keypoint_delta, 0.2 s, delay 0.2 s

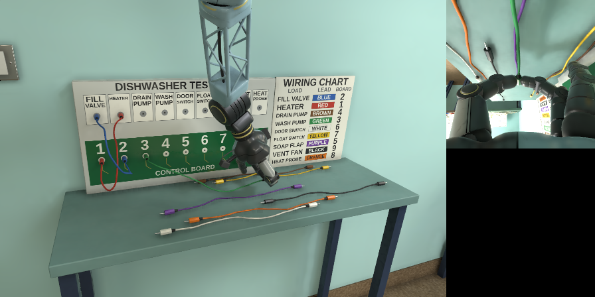R 144 400 854, 44 86 27, -41 -7 91, 5, tips 0 -19 158, 30 99 175, 0 9 162, -30 97 176. Camera 450, 1 34 94, 100 -3 0

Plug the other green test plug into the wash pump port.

R495484483488501519488501508t500509496i500496501m500485490r500498501
